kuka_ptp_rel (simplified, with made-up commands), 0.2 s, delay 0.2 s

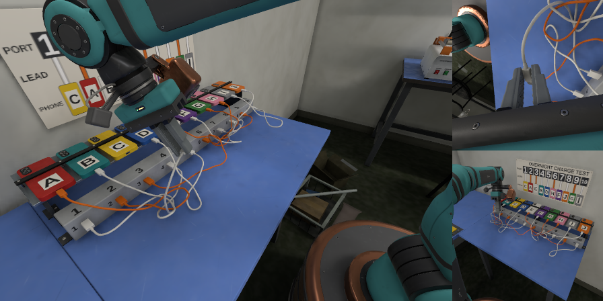R joints 8 8 97 -4 100 90, 632 -93 172, -42 -1 -91, 90 -14 -42, 12. Camera 526 227 403, 4 -80 -59, -100 -4 -2

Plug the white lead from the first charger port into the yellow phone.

PTP_REL {A1 -0.68, A2 1.23, A3 -1.13, A4 -2.97, A5 -0.88, A6 -7.18}
GRIP(0.0)
